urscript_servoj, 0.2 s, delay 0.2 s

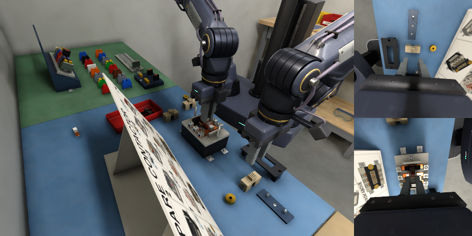R joints -18 43 32 89 -38 73 -17, 418 48 103, 0 0 -100, -99 16 0, 13. L joints 3 20 9 99 -25 65 -82, 449 233 108, 0 0 -100, 99 -16 0, 27. Torso joints 462. Camera 834 342 479, -55 -56 -61, -74 67 5
servoj([-0.3150, 0.7547, 0.5611, 1.5558, -0.6546, 1.2693, -0.3043]) # right
rq_move(225) # right
servoj([0.0472, 0.3443, 0.1509, 1.7293, -0.4404, 1.1424, -1.4378]) # left
rq_move(192) # left
set_torso([0.462])

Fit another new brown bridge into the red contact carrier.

servoj([-0.3136, 0.7648, 0.5543, 1.5644, -0.6620, 1.2513, -0.3004]) # right
rq_move(234) # right
